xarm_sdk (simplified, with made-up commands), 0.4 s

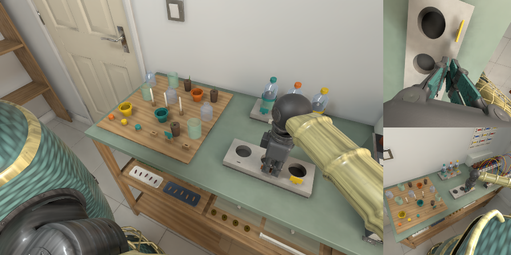R 559 -385 62, 0 -1 -100, -99 -13 0, 7. Camera 120 -429 627, 56 45 -70, 59 -81 -5
arm.set_servo_cartesian([558.9, -385.1, 62.0, -179.9, -0.7, -82.4])
arm.set_gripper_position(50)

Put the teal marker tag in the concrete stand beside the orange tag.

arm.set_servo_cartesian([559.0, -384.8, 64.9, -179.9, -0.7, -82.4])
arm.set_gripper_position(91)
